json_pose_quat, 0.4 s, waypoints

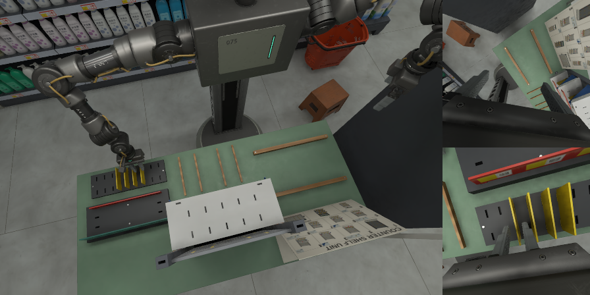R 284 -554 61, 27 0 -96, 0 -100 0, 26. L 381 380 508, 0 0 -100, 71 -70 0, 110. Base. Camera 667 -220 1109, -35 8 -93, 23 97 -1
{"right": {"position": [0.284, -0.554, 0.061], "rotation": [0.001, -0.990, 0.000, -0.139], "gripper": 0.026}, "left": {"position": [0.381, 0.380, 0.508], "rotation": [0.001, 0.923, 0.384, -0.001], "gripper": 0.110}, "base": [0.000, 0.000, 0.000]}

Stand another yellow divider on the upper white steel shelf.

{"right": {"position": [0.288, -0.553, 0.015], "rotation": [0.000, -0.990, 0.001, -0.141]}}
